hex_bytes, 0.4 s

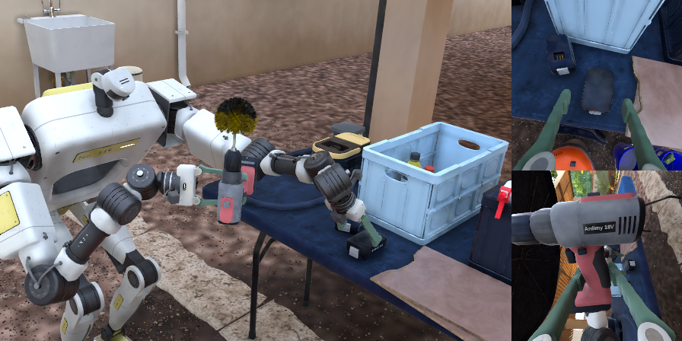R -13 597 1234, 100 2 -3, -2 97 -25, 44. L 323 764 1329, 43 80 42, 70 0 -71, 104. Camera 849, 2 40 91, 100 -4 0

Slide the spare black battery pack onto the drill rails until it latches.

801800800800800800BA7802815888800800800290
